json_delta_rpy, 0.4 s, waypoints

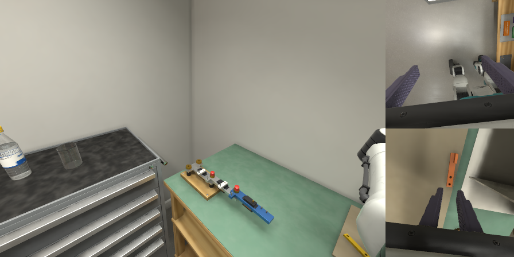R -203 -576 75, 1 8 -100, -7 99 8, 28. L 409 163 319, 0 0 -100, 0 -100 0, 128. Base. Head -40 25. Camera 140 -59 560, 70 -58 -42, -64 -77 0

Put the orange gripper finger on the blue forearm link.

{"right": {"position": {"x": -26.4, "y": 1.6, "z": -25.9}, "rotation": {"roll": -0.2, "pitch": 0.4, "yaw": 0.1}}, "left": {"position": {"x": 0.3, "y": 0.1, "z": -0.1}, "rotation": {"roll": 0.1, "pitch": 0.0, "yaw": 0.0}}, "base": {"forward": 0.1, "left": -0.1, "turn_left": 0.0}}
